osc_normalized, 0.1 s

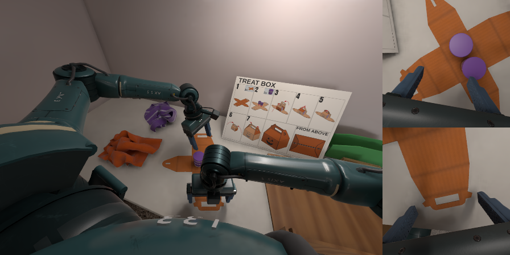R 282 97 38, 1 -1 -100, 56 -83 1, 110. L 453 225 87, 6 -29 -96, -98 14 -10, 80. Base. Camera 99 46 512, 62 41 -67, 55 -84 0

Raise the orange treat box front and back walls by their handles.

[0.000, 0.000, 0.000, 0.000, 0.000, 0.000, -1.00, 0.058, 0.028, -0.009, 0.036, -0.011, -0.103, -1.00, 0.000, 0.000, 0.000]
